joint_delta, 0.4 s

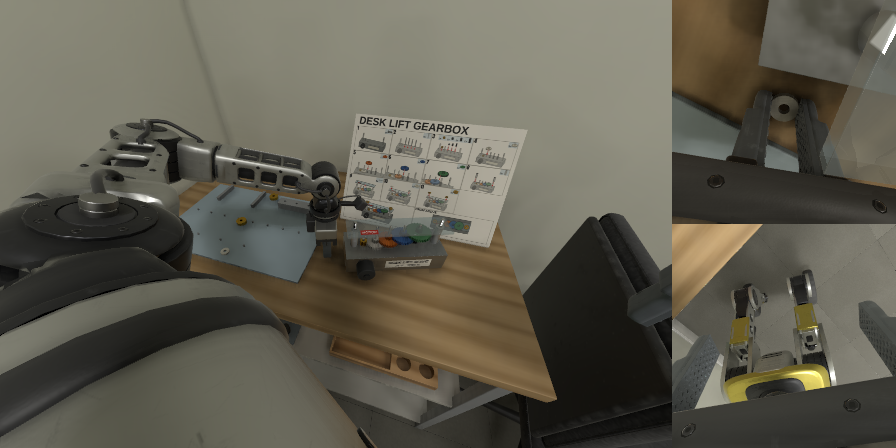R joints 111 34 -71 118 -60 107 -89, 300 -100 324, 0 0 -100, 0 -100 0, 110. L joints 63 77 -83 114 -103 75 -4, 357 351 13, 0 0 -100, -67 -74 0, 20. Torso joints 436. Base. Head 45 43. Camera 99 59 465, 52 52 -68, 71 -71 0

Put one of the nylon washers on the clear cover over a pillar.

L520512518516522533498497 B500500500 E499500
